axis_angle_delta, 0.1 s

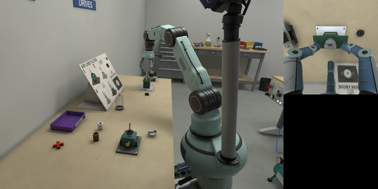R 304 -495 152, 1 -1 -100, 50 87 -1, 58, tips 0 -38 147, 32 19 146, -32 18 147. Base. Camera 176 834 497, 11 -92 -38, -99 -14 4

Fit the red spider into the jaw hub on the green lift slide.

position: 0.6 1.7 3.2; rotation: 0.24 0.14 -0.96 0.4; gripper: 5.8; thumb: 0.0 0.0 0.0; index: 0.0 0.0 0.0; middle: 0.0 0.0 0.0
base: 0.0 0.0 0.0
